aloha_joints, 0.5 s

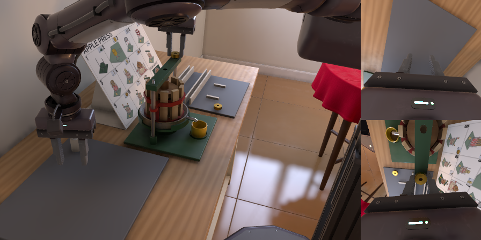R joints 100 28 -113 91 -71 8 48, 512 -133 241, 0 0 -100, 97 24 0, 28. L joints 95 49 -125 75 -61 11 53, 533 374 163, 0 0 -100, 91 42 0, 42. Torso joints 821. Base. Camera 99 827 663, 31 -78 -55, -92 -40 5
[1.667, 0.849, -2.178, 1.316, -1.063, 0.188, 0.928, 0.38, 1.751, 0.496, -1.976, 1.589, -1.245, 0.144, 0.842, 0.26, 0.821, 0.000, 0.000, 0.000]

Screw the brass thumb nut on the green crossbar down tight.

[1.666, 0.848, -2.178, 1.314, -1.063, 0.190, 0.927, 0.38, 1.737, 0.501, -1.962, 1.585, -1.250, 0.136, 1.830, 0.18, 0.822, 0.000, 0.000, 0.000]
